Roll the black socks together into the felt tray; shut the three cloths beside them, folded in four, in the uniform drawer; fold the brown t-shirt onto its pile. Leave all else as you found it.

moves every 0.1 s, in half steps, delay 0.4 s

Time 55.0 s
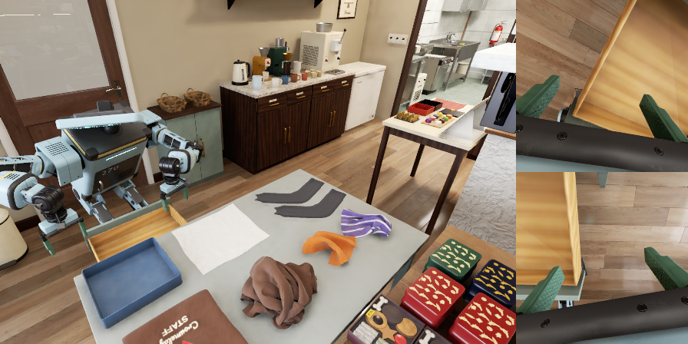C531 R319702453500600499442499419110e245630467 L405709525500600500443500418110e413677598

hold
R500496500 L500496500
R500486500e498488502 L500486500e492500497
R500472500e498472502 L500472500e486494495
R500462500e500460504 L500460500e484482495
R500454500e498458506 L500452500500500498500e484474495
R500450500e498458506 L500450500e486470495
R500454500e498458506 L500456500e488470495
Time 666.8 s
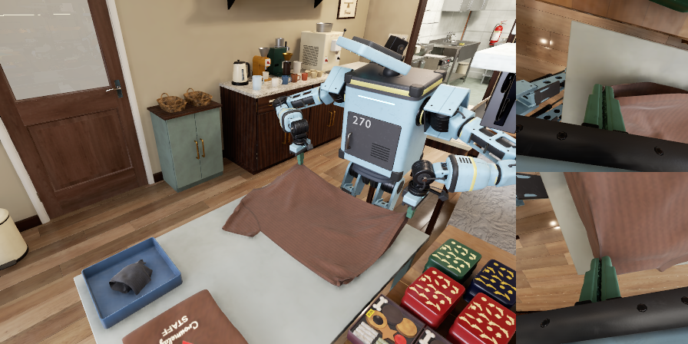C531 R558685582511599509425514436002e537630653 L653684472510599509425514435002e721614448

R500508502 L500508500
R500516502 L500516500e494500498
R500520502 L500522500
R500524500 L498524500
R500526500 L498526500
R498526502 L498526500
R498522502 L498522500
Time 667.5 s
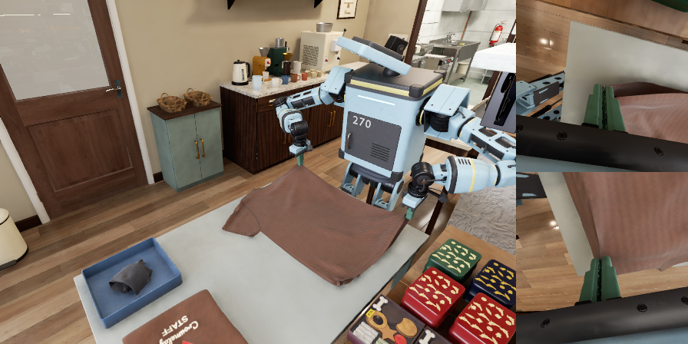C531 R558688583511599510425514436002e538631653 L654686472510599509425514435002e721614448

R498516500 L498518500
R496512498 L494514496500500498500
R494508496502500498500 L489510491
R489506491502500496500 L483506487502500496500
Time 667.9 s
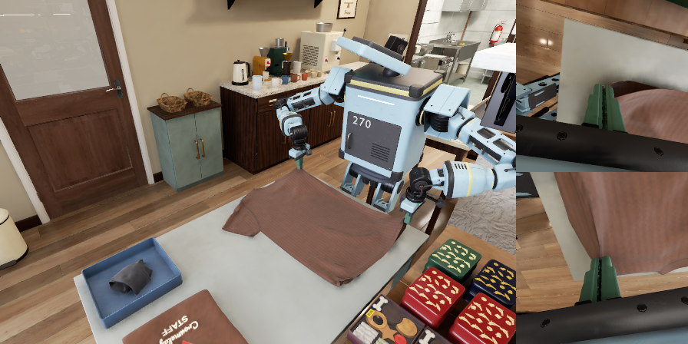C531 R558694583511599509425514436002e539633653 L653693472510599509425514435002e719617448

R483504487504500494500 L477504480504500494500
R479504484504500494500 L472504478506500494500
R479504482504500494500 L470504476506500494500
R479506482506500494500 L472504478504500494500
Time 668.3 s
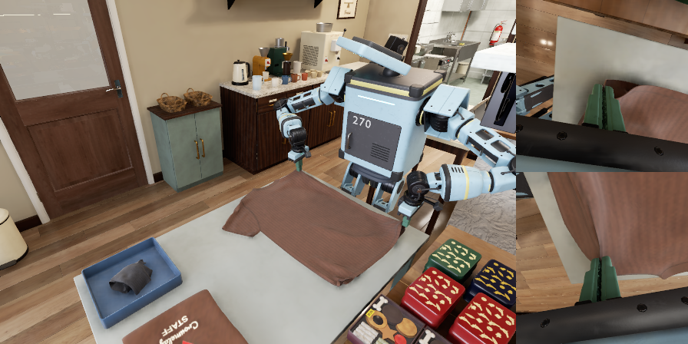C531 R557696582512599510425516436002e539634653 L651695471511599510425515435002e717619447

R479506484506500494500 L473506480504500494500
R481508487504500494500 L473510480504500494500
R483510487504500494500 L474512478504500494500
R481514485504500496500 L475516480505500492500
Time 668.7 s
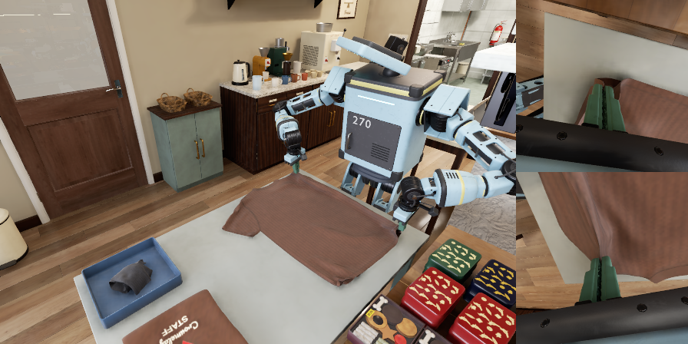C531 R552697578517598515426522437002e538636647 L644696465516598514426522436002e709622446

R481516485504500496500 L474518478505500492500
R481516485504500494500 L473520480506502494500
R481514487 L473522480506500494500e460508501
R483514489502500496500 L477520482504500494500
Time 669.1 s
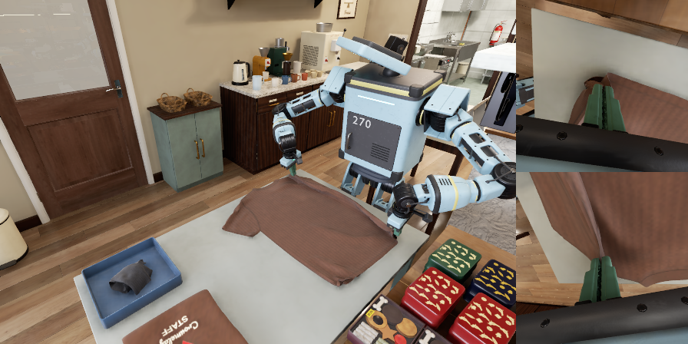C531 R548699575521596518427527438002e537638642 L639699461521596518428528437002e701625445

R485514489502500496500 L479518484502500496500
R489512491504500496500 L485518487502500496500
R491508491 L487512489502500496500
hold
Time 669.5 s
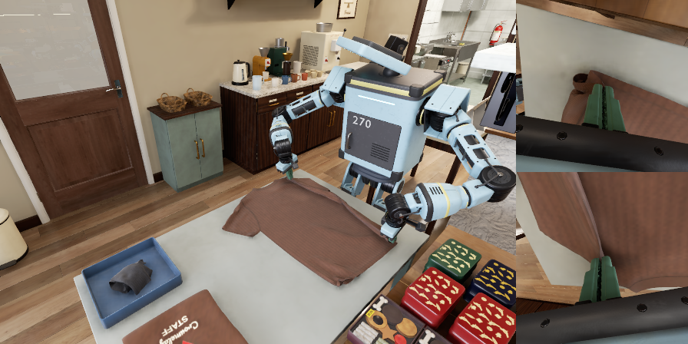C531 R544702572524595520428532438002e537640637 L633703456526594523429534439002e692628445

hold
hold
hold
R500500500500500500515
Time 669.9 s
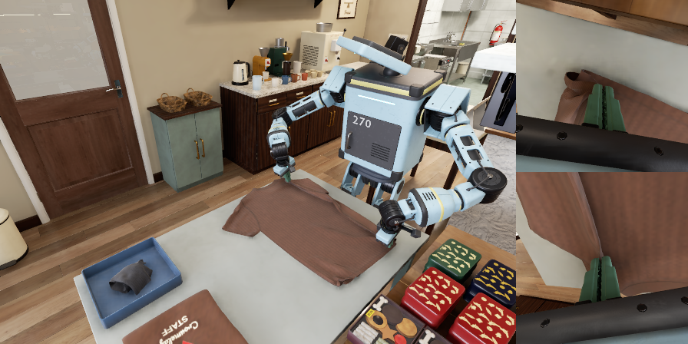C531 R542704570526594522429534439002e537641634 L630706454528593524430537439002e688630446

R498500500500500500507
hold
hold
R500500500500500500506
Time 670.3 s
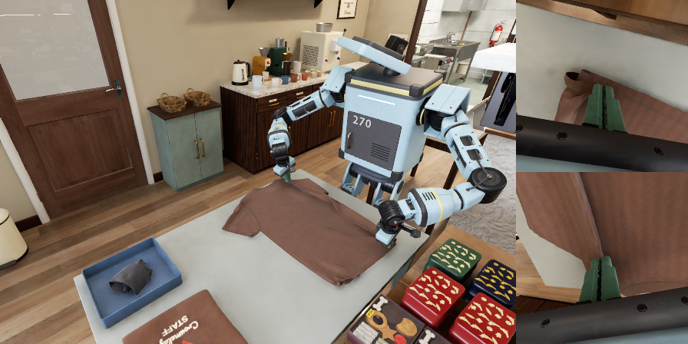C531 R542704570526594522429534439004e537641634 L630706454528593524430537439002e688630446

R500498500
hold
hold
R500500500500500500508
hold
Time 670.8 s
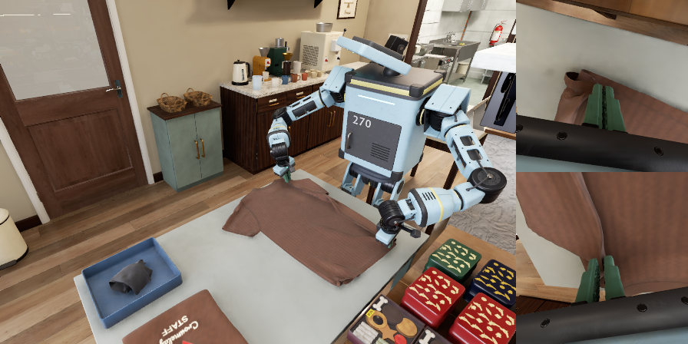C531 R542704570526594522428534439009e537641634 L630706454528593524430537439002e688630446

R500496500
R500490500
R500482500498500504504
R500472498494500506500
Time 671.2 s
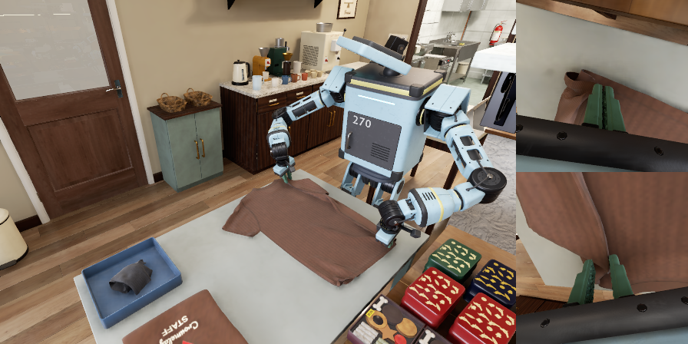C531 R542704570526594522428534439022e537641634 L630706454528593524430537439002e688630446

R498466498493500508500
R498468498493500508500
R500474498493500508504
R508480501493500508500
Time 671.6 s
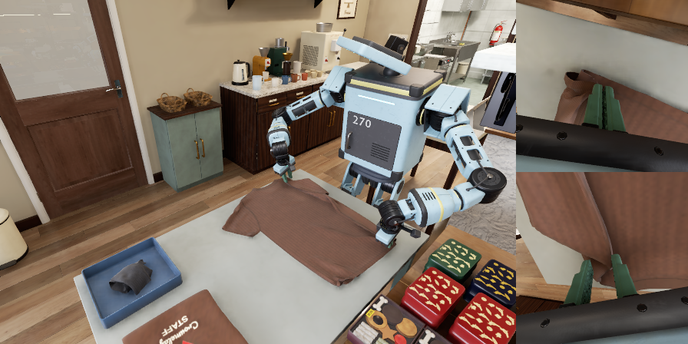C531 R542702570524595522428533439026e536640635 L630706454528593524430537439002e688630446

R518486503493500508500
R536490507494500506500
R551490510496500506503
R563492515496500506500
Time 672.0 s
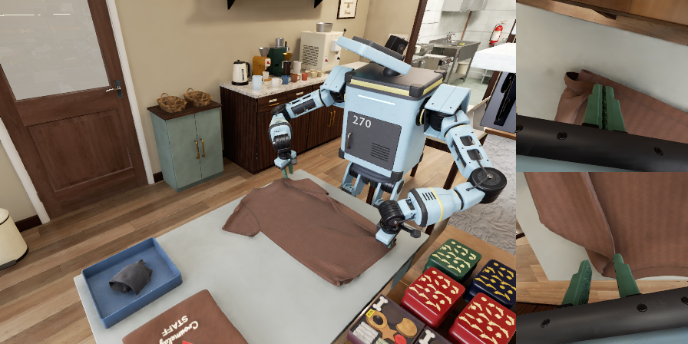C531 R542695570518597516426524437030e535636639 L630706454528593524430537439002e688630446

R569492515496500506500
R567494515496500506500
R561494513496500504503
R551496512498500504500
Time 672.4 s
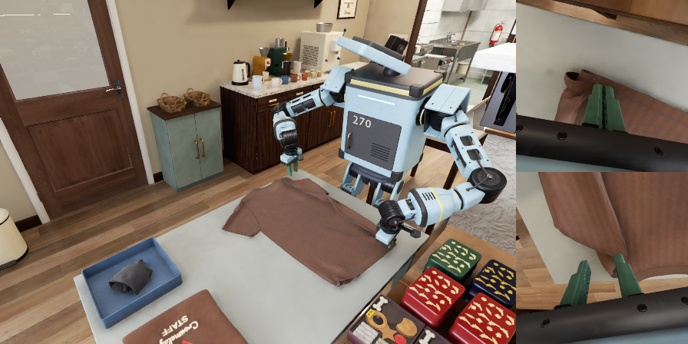C531 R549692571514598512425518436033e536636642 L630706454528593524430537439002e688630446

R537496509498500502500
R522498504498500500500
hold
hold
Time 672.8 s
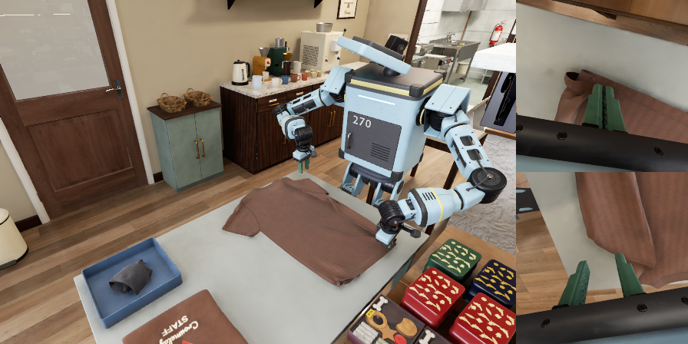C531 R563691574509599508425512435036e538638645 L630706454528593524430537439002e688630446

hold
R505512492496500506500
R509524485491500511500
R512532479489500513500
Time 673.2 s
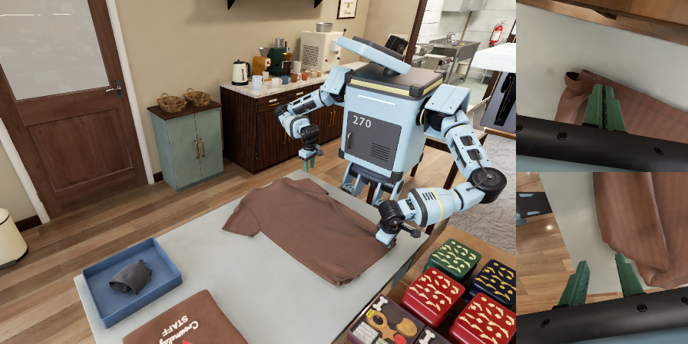C531 R569690575508599507424510435036e539640645 L630706454528593524430537439002e688630446

R512536477487500515503
R511536481489500513500e511520493
R509534487491500511500e508516495
R505528492
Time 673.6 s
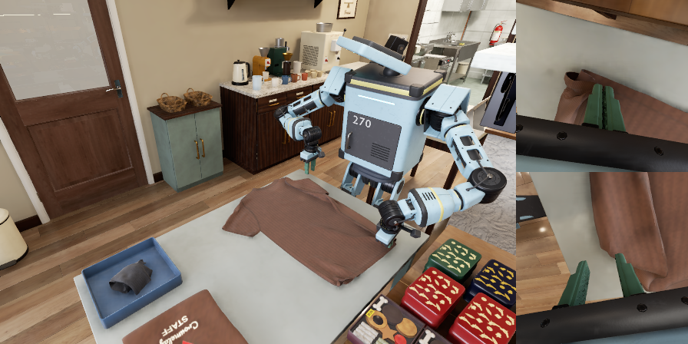C531 R570694573503600502424503435036e540642644 L630706454528593524430537439002e688630446

R502526498
R500524500
R500524502
R500522500
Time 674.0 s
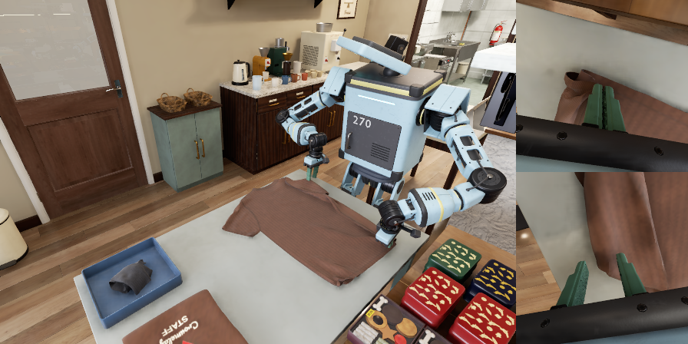C531 R572702569494600495424492435039e543646642 L630706454528593524430537439002e688630446

R500518500
R500516500
R500512500
R500506500
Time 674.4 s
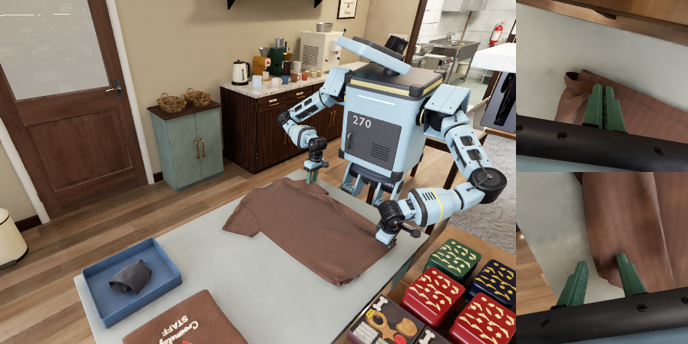C531 R572708569493600495424491435039e544648643 L630705454528593524430537439002e688630446

hold
hold
R500500500500500500494
R498500498498500502488
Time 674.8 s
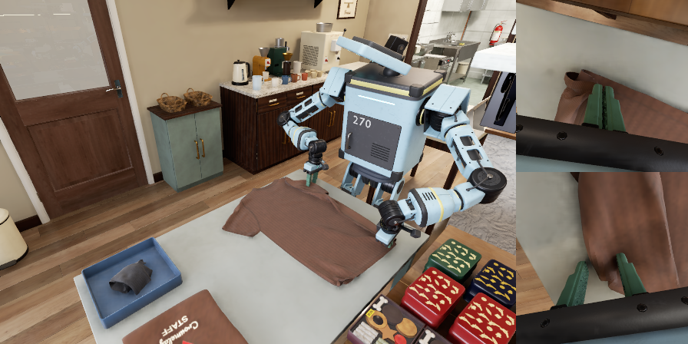C531 R572710569493600495424491435039e545649643 L630706454528593524430537439002e688630446

hold
R498502500498500502495
hold
R498500498498500502494
R498500498
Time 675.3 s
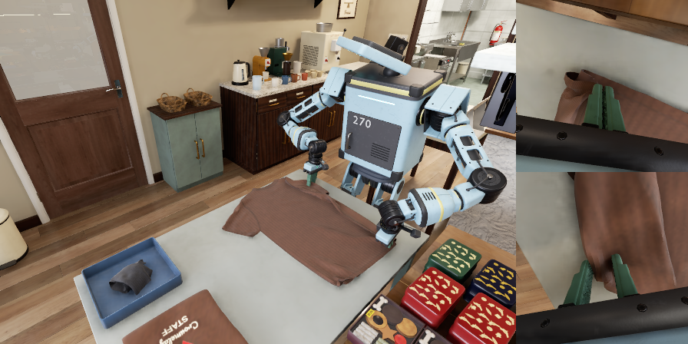C531 R572710569493600494424490435027e545649643 L630706454528593524430537439002e688630446

R498502500500500502495
R498502498498500502500
R498502498498500502496
hold
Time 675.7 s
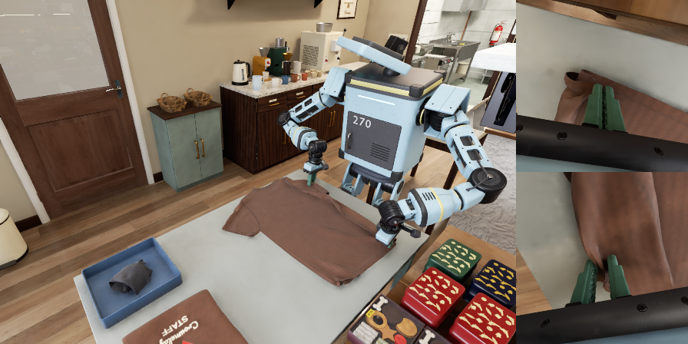C531 R572710569491599492425488435017e545649643 L630706454528593524430537439002e688630446

R498500498498500502495
R498500498498500504500
hold
hold
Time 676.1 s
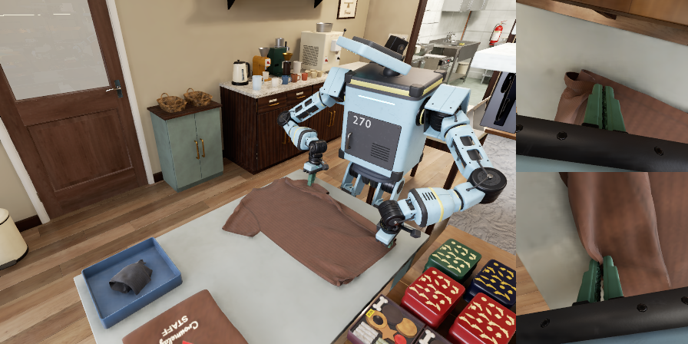C531 R571710568490599491425487436006e545649643 L630706454528593524430537439002e688630446

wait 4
R496492498502500496500
R494480496504500494500
R492470495509500491500
R492464495511500489500
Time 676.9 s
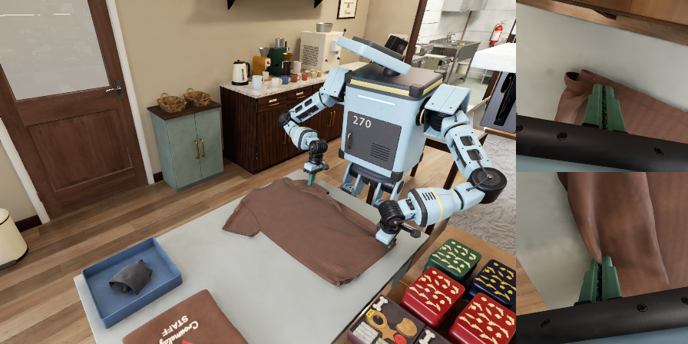C531 R571710568488599490425485436003e545649644 L630706454528593524430537439002e688630446

R490460493511500487500
R491460491511500487500
R489464491509500489500
R487468489509500491500
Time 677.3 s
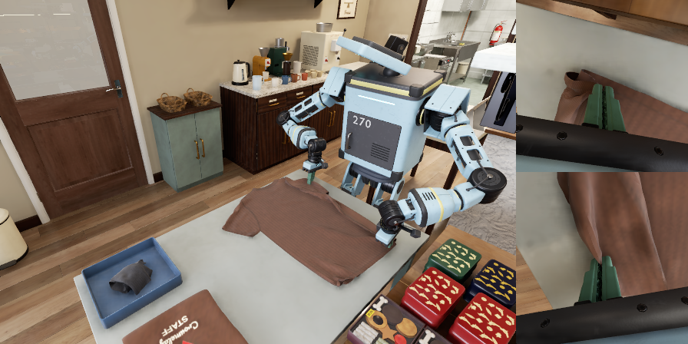C531 R570705567493600495424491435003e543647641 L630706454528593524430537439002e688630446

R481472487507500492500
R477476482507500492500
R472478478506500494500
R466480473504500494500
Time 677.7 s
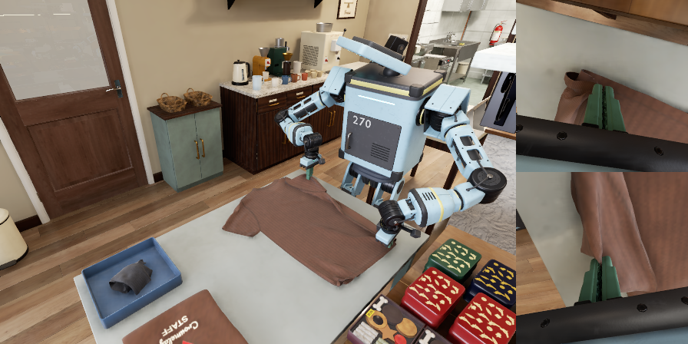C531 R567697566502600502424503435003e540644636 L630706454528593524430537439002e688630446

R462482469502500494500
R462484469502500496500
R464488469504500496500
R466492471504500494500
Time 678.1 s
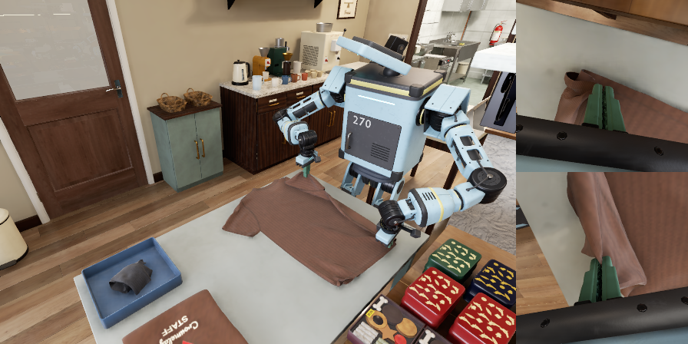C531 R563692562507600506424509435003e538643633 L630706454528593524430537439002e688630446

R468498472504500494500 L500500500502500500500
R468506474504500496500
R470512474504500496500
R470518476504500494500
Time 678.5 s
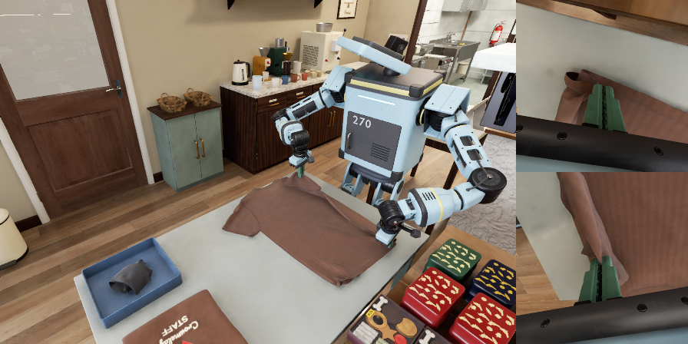C531 R555689555511599509425514436003e536641626 L630705454528593524430537439002e688630446

R472520476504500494500
R474522476504500496500
R474522476504500496500
R476520478502500496500
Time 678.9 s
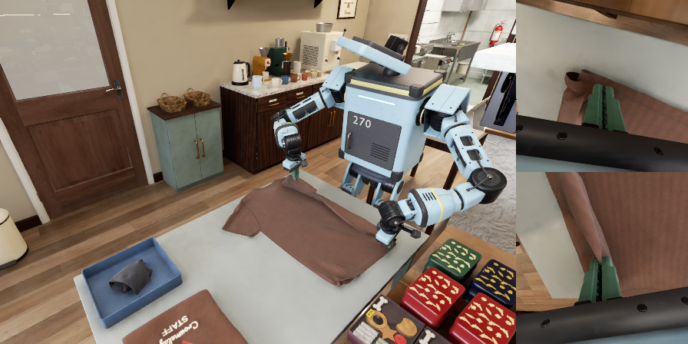C531 R547690549515598513426520436003e535641618 L630705454528593525430537439002e688630446

R479520482502500498500
R481522485502500498500
R483522483502500498500
R483524485
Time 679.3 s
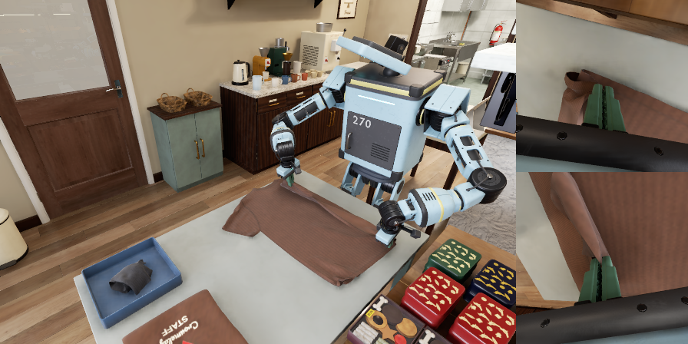C531 R541695543520597517427526437003e536641611 L630706454528593525430537439002e688630446

R485524487
R487520489500500498500
R489516489
R491512491502500500500
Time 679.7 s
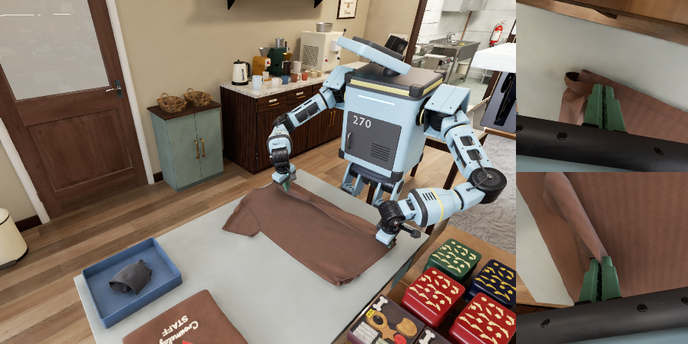C531 R537699540521596518427528438003e537642607 L630705454528593525430537439002e688630446

R494506496
R498502498500500500500
hold
hold
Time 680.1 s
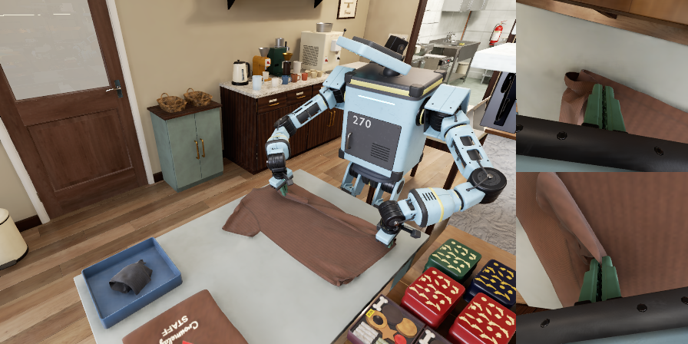C531 R534703537522596518427529438003e538642602 L630705454528593525430537439002e688630446

hold
L498502498496494500500
L496502496490486501500
R500502500498500502500 L494500494488478503500
R498502500 L493500491486474503500
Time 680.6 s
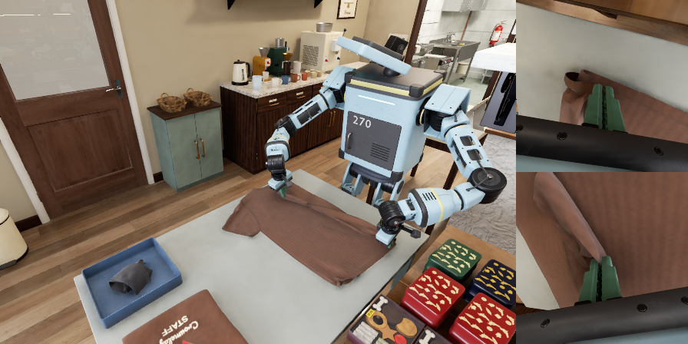C531 R533704537522596519427529438003e538642601 L630705454528593525430537439002e688630446

R498502498 L493502491484472503500
R498502498498500502500 L493504491482472503500
R498502498 L493502491484474503500
L493500491486476501500
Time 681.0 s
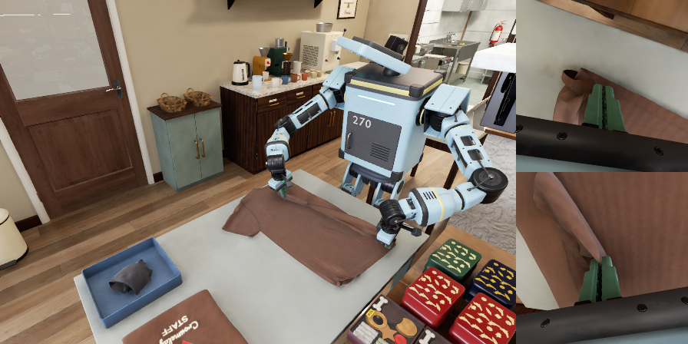C531 R533705537521596518427528438003e538643602 L629706453524595521438532428002e690630446

R498502498500500502500 L494500494490482501500
R498502498500500502514 L494502496492490501506
R500500498500500500506
R498500498500500500515 L498500498500498500510
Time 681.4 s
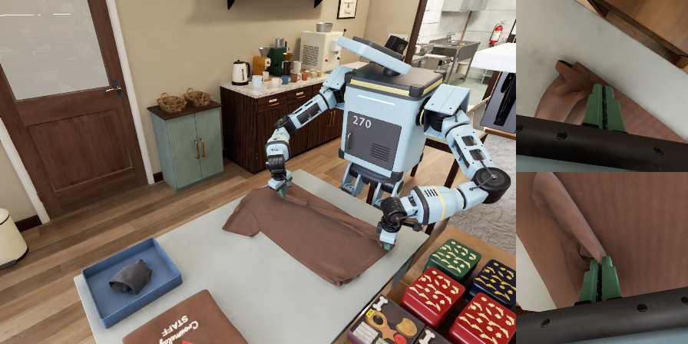C531 R533705536520596517427527437003e538643602 L628706451519597513454521414002e691630446

hold
R498498498500500500510 L498498500500500500507
R498498498 L498498500
R496496498 L498496498
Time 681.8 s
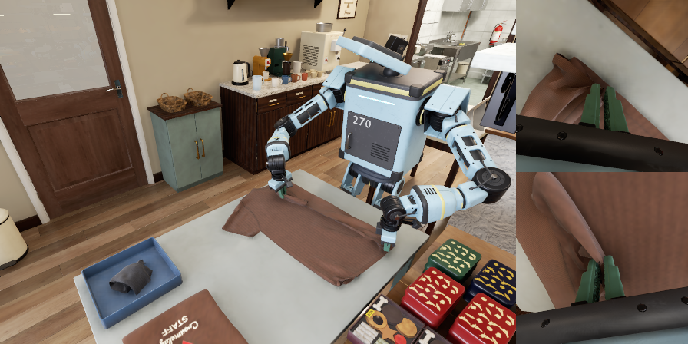C531 R533705536520597517427526437008e538643602 L627706450517598510459516410007e691630446

R492488495498500502500 L496488496500502502500
R489478491496500506503 L494476496498504504505
R485466489493500508500 L492464493496506506500
R483458487491500509500 L490454493495508510500
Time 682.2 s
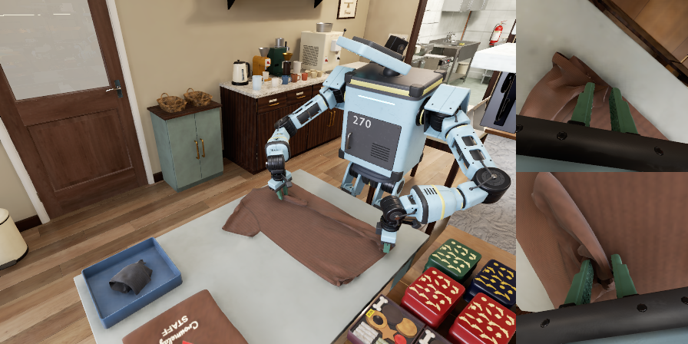C531 R532705536520597517427526437026e538642601 L627706450517598510460516410022e691630446

R483454485491500511500 L490452493495508510500e515472491
R483454485491500511500 L491454491493510510500
R483458485491496509500 L487456491495512508500
R483462485493492508500 L486460493498512504503
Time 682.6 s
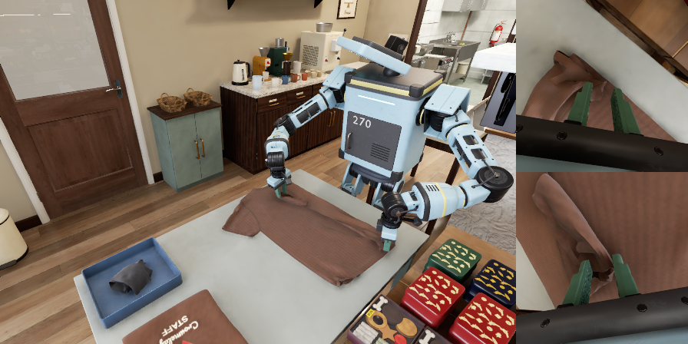C531 R529699533515598513426520436029e536640602 L625700448514599507456513411027e693626445

R483462485494492506500 L484460493498514504500
R483460485494492506503 L483460493498516506500
R483460485493490508500e488474497 L483460493498518506500
R483462485493490508500 L481460493498518506500
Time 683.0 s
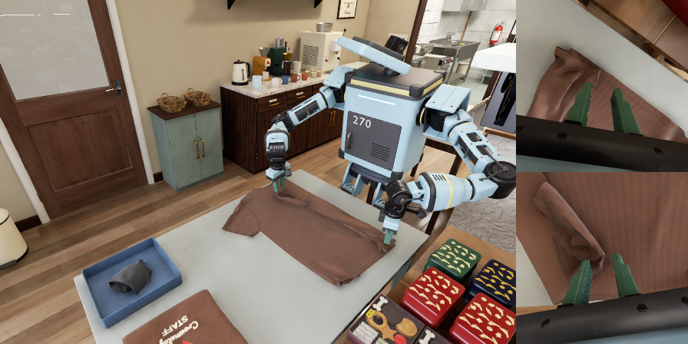C531 R526690531508599507425511434029e535637603 L623691447508600503449507414027e694622444

R483460485493492508500 L476460494498518506500
R483460483494492506500 L476462494498518506500
R483462483494490506500 L476462494498518504500
R485464485493490508500 L476464494498518504500
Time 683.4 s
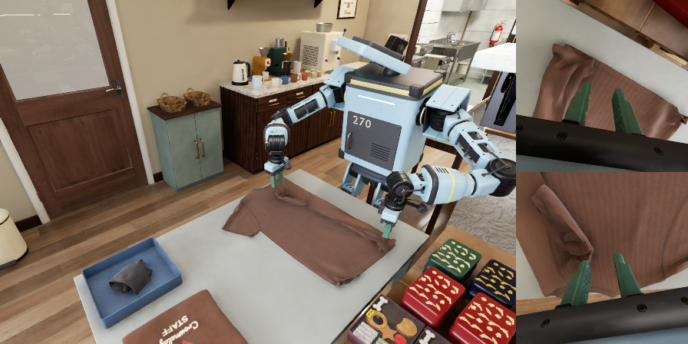C531 R522681527502600502430503428032e532631602 L619681445504600500438502422030e693619443

R485464485493492508500 L476464496498518506500
R485466487494492506500 L478466496498518506500
R487468487494492506500 L480468495498516506500
R489472487494494506500 L480472495498514504503
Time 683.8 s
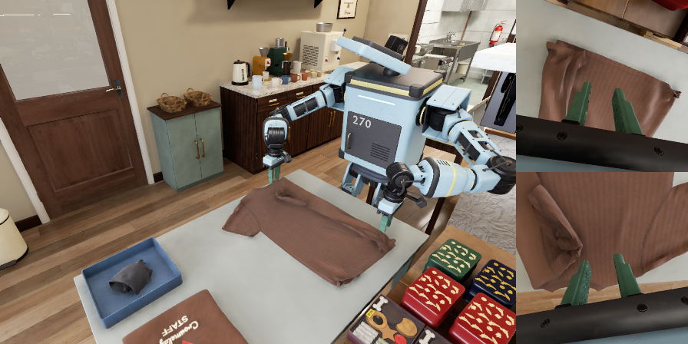C531 R518672523497600497436496424032e531627601 L614672444500600498428498431030e690616442

R489474489496494504500 L482476497498512504500
R491478491496494504500 L484478497498512504500e492486497
R493482491496496504500 L488482497500510504500
R494484494 L490486499500508502500
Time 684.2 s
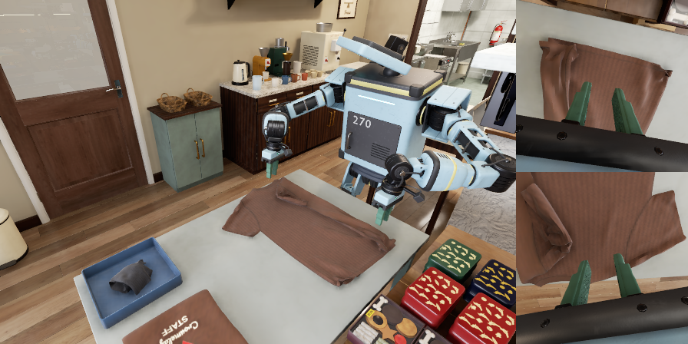C531 R515665520493599492441489420032e530624600 L609665443495600496419494441030e688614441

R496490496500498502500 L496492500
L498498500
hold
hold
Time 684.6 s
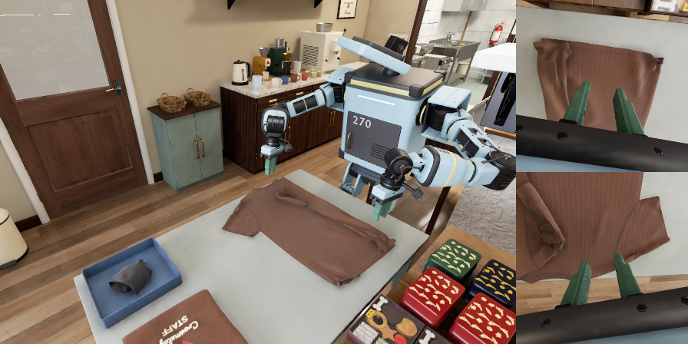C531 R514660518490599489444485419032e529622599 L606660442492600496415491448033e687612441

R514512507500504500500
R527526514500506498500
R537536521500508498500
R544540525502510498500
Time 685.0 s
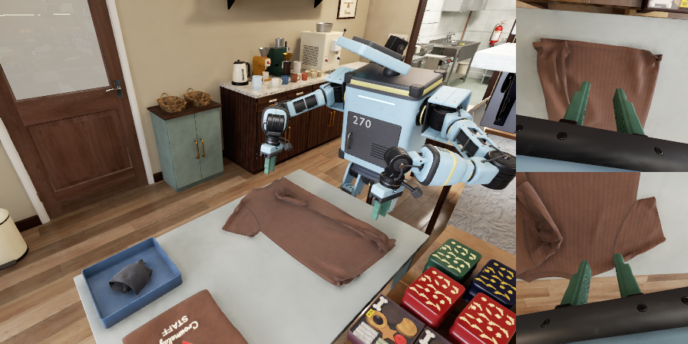C531 R513659518490599489445485418032e529622599 L605660442492600496414491449033e686612441

R550546528502510496500
R554550530502512496500
R558554530502512496500
R560554531502512496500
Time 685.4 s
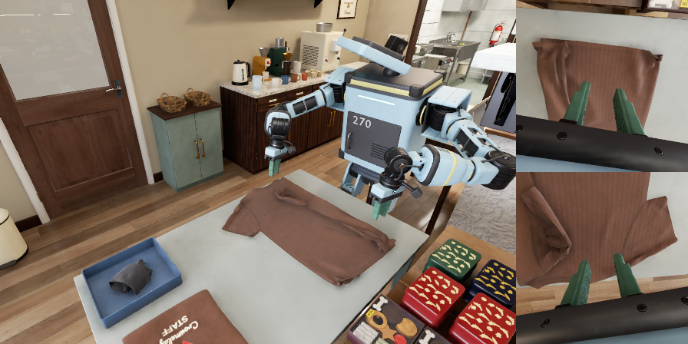C531 R521666522490599490440486422032e530627603 L605660443492600496414491449033e686612441

R558554532502512496500
R556552530502512498500
R550546526502512498500
R544540523502510496500
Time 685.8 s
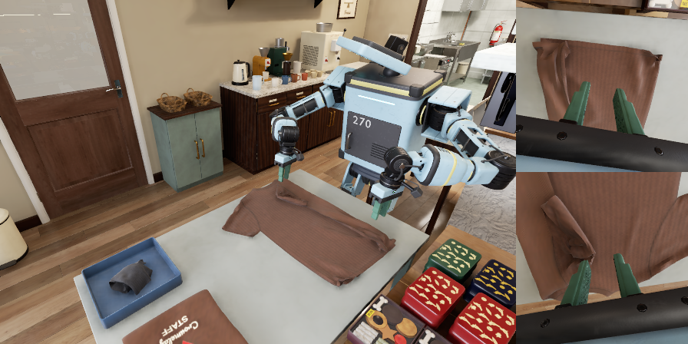C531 R532676528492599491433488427032e532633608 L605660442492600496414491449033e686612441

R537532519502506498500
R527526514500504498500
R514514507500504498500
R504504504
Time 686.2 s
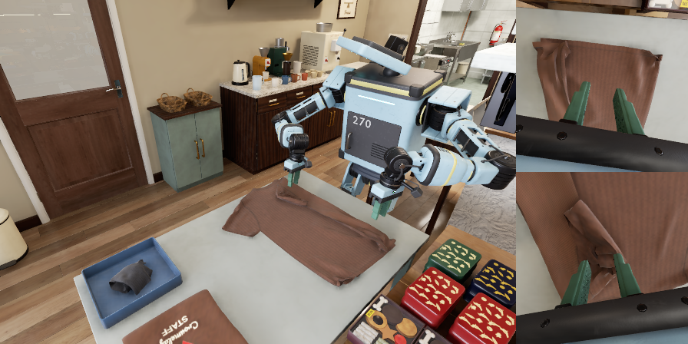C531 R543687534492599493427490433032e535640613 L606660442492600496414491449033e686612441

hold
hold
R494510506498498502503
R483518511498500504507
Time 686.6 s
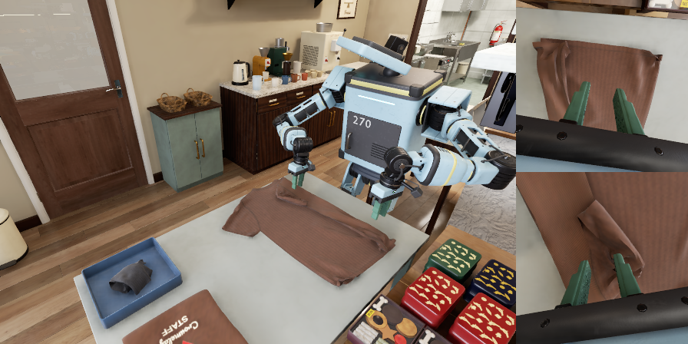C531 R548692537493600494424491436032e537643615 L606659442492600496414491449033e686612441

R477524516496500506500
R475528516496500506505
R479530514496500506500e498498524
R485526511
R492522505498500502500
